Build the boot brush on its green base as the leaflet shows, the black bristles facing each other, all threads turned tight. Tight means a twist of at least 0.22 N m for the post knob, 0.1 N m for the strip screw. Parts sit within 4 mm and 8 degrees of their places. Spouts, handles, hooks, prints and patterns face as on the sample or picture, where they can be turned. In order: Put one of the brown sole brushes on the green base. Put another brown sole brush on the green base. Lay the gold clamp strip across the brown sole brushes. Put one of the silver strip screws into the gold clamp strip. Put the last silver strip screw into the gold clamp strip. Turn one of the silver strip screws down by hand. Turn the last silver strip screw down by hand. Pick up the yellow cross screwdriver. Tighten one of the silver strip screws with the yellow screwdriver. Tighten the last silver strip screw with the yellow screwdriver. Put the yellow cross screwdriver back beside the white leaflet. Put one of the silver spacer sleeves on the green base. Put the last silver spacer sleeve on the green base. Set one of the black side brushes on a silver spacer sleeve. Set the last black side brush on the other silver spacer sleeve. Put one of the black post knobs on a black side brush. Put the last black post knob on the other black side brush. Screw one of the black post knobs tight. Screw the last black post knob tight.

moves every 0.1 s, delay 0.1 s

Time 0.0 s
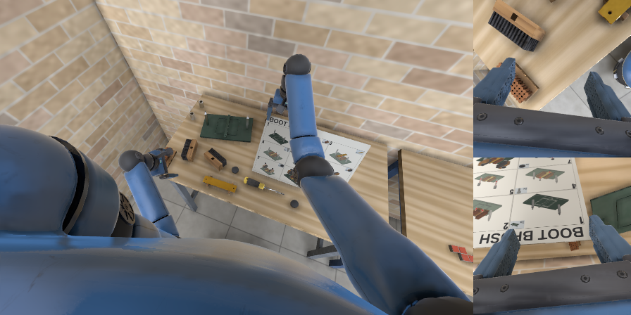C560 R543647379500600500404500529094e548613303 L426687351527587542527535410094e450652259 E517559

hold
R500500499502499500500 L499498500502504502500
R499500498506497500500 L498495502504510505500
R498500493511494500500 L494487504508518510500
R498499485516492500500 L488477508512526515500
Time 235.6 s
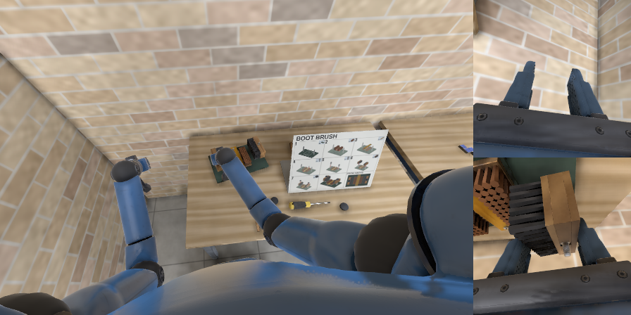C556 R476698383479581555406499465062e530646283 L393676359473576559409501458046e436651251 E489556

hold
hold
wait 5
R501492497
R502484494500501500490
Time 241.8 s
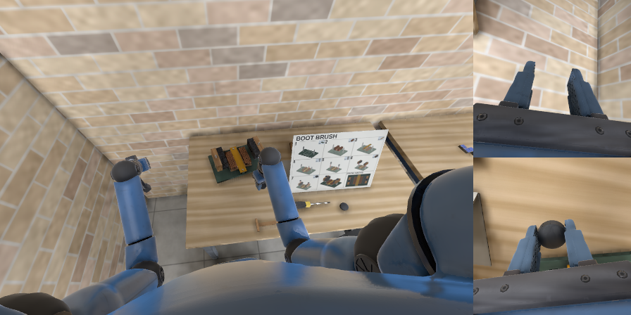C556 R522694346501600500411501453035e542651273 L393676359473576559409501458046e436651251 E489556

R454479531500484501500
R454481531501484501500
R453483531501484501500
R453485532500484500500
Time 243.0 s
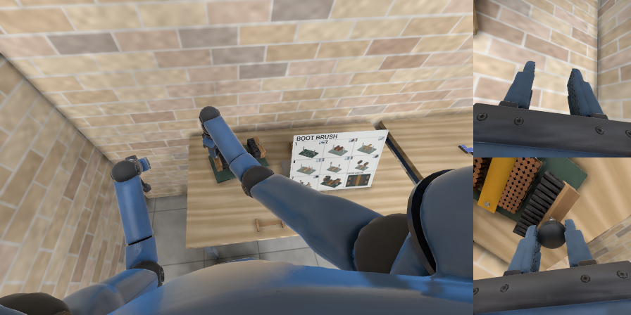C556 R473685380501600500458500409035e514624311 L394676359473576559409501458046e436651251 E489556

hold
hold
R501503500
R501505500499499500500
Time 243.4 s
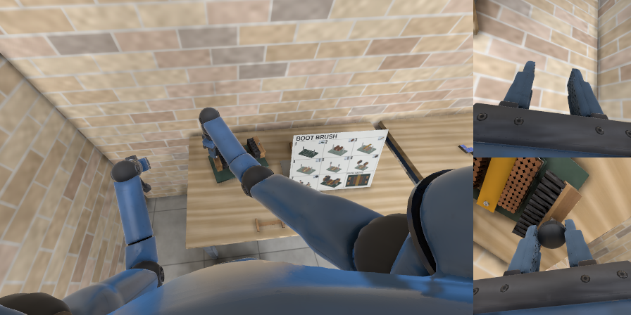C556 R473685380500600500458500409035e514624311 L393676359473576559409501458046e436651251 E489556

R500505500
R500505500
R500504499
R500503499
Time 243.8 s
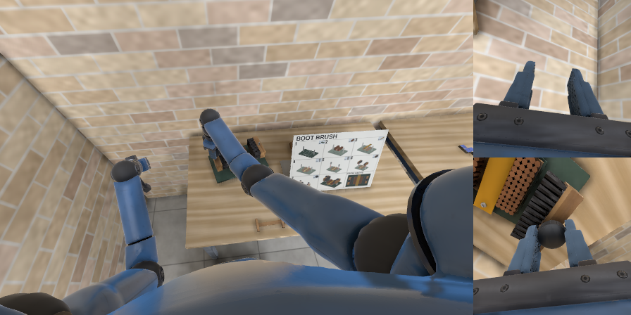C556 R473687380500600499459499409035e514623312 L393676359473576559409501458046e436651251 E489556

hold
R500500500
hold
hold
R500501500
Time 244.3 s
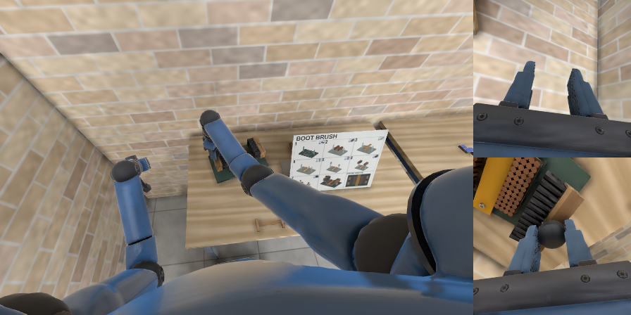C556 R473688380500600499459500409035e514623312 L393676359473576559409501458046e436651251 E489556

R500503500
R500503500
R500502500
R500501500
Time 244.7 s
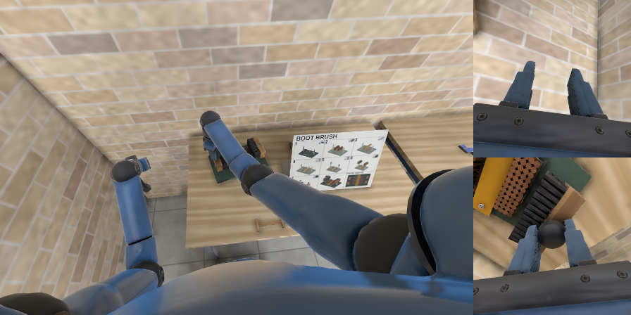C556 R473690380500600499459500409035e513623312 L393676359473576559409501458046e436651251 E489556

hold
hold
R500500500500500500510
hold
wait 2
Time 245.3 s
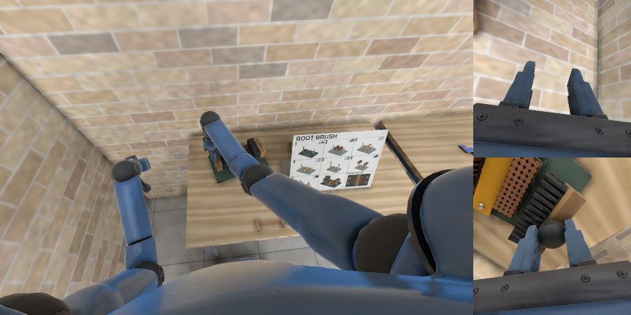C556 R473690380501600499459500409035e513623312 L393676359473576559409501458046e436651251 E489556

hold
hold
hold
hold
R500491499 L504500500500495496500
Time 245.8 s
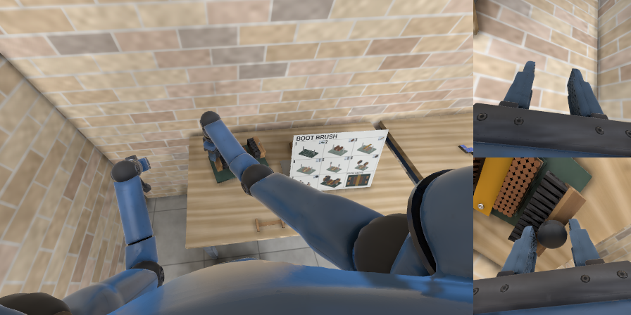C556 R473690380500600499459500409045e513623312 L393676359473576559409501458046e436651251 E489556

R501482499500500501515 L509499502500490491500
R504479499500502501500 L520498505499483485500
R509482497500504500500 L532499508498476480500
R524488492500507500500 L540498511498472479500
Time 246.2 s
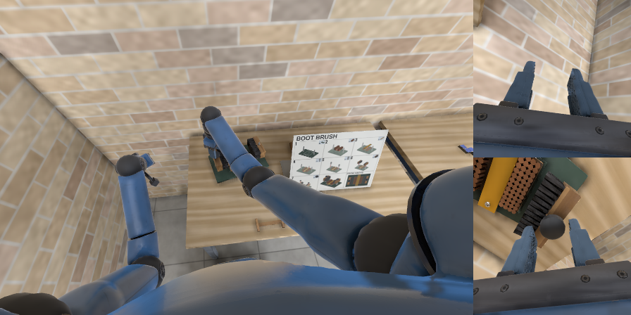C556 R474682380500600500457499410045e515624311 L400676360476581553421515440046e436651255 E489556

R540495487500509500500 L545498512498471479500
R551502483500510500500 L548498513498470480500
R557505481500510500500 L549498513497469481500
R559507480500510500500 L548498513496468482500
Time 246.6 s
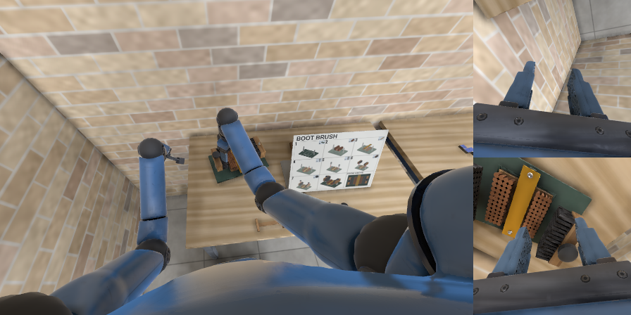C556 R495681372499600500443500418060e528638300 L423675367482591538469532410046e440646268 E489556

R558508480499510499500 L548499513496468483500
R557508480499510499500 L548500513495468485500
R558508479500510499500 L547501513495467486500
R558509479500509499500 L547502513494467487500
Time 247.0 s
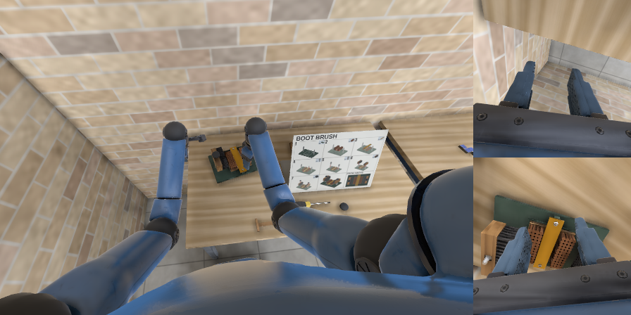C556 R521685363500600500431500428060e540646288 L444675373488596524524526406046e446639281 E489556

R557509479499509500500 L547503512494467488500
R558508480499509500500 L547505512493465490500
R557507480500509499500 L544508511492465491500
R557507480500509499500 L537511510493469493500
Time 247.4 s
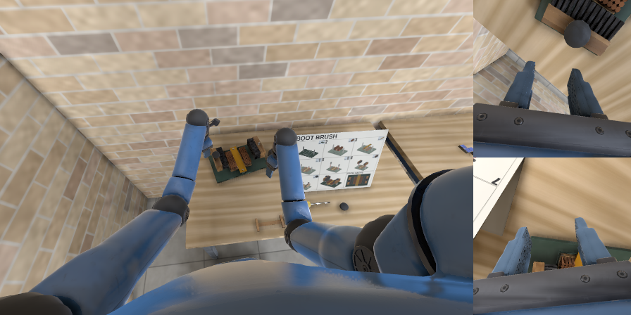C556 R547688354499600500422499438060e548650277 L465678378495600508571509430046e453628295 E489556

R557507480500509499500 L527513507494474495500
R557507479500509499500 L515513503496481496500
R557508479499509499500 L507511501498489497500
R557507479499509499500 L502506500499495499500
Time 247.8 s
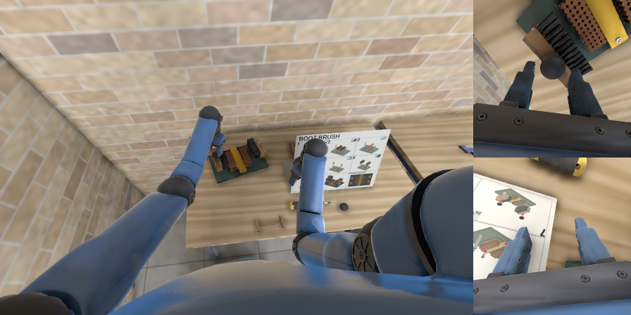C556 R572691345499600500414499449060e552652270 L473684380500600500589500454046e457620302 E489556

R557507479500509499500
R557507479500510499500
R558507479500510499500
R558507479500510499500
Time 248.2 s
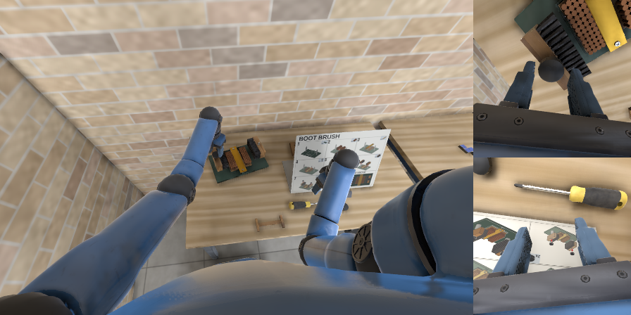C556 R597695335499600500407499463060e557652268 L473684380500600500589500455046e457620302 E489556

R556509480500510499500
R549510482500510499500
R541511486500509499500
R527511491500507500500
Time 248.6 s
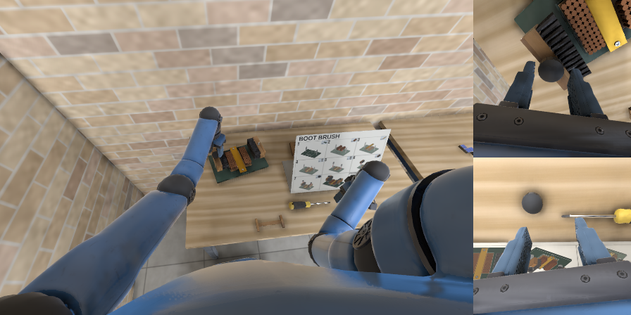C556 R619699327500600500403500477060e564650270 L473684380500600500589500455046e457620302 E489556

R514510496500505500500
R505506498
hold
R500500500
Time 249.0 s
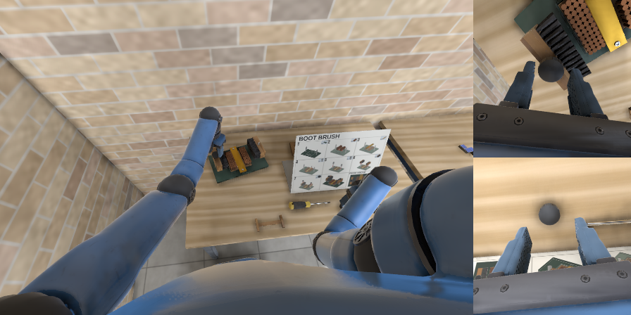C556 R623702326499600500402499481060e566650270 L473684380500600500589500455046e457620302 E489556

hold
R500501500
R501506500
R502514499
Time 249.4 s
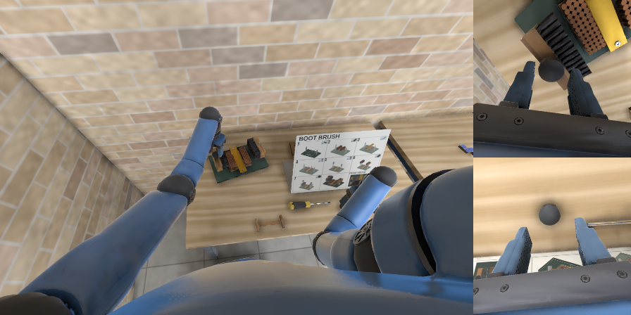C556 R623703326500600500402500481060e566650271 L473684380500600500589500455046e457620302 E489556

R503521499
R502524499
R501523500
R500520500
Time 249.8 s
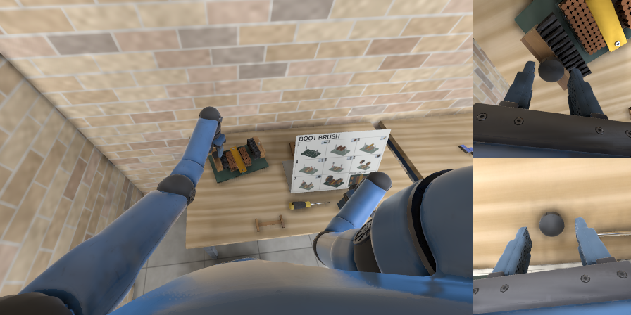C556 R624712325499600500402499481060e566650271 L473684380500600500589500455046e457620302 E489556

R500514500501500499500
R500509500
R499505500
hold
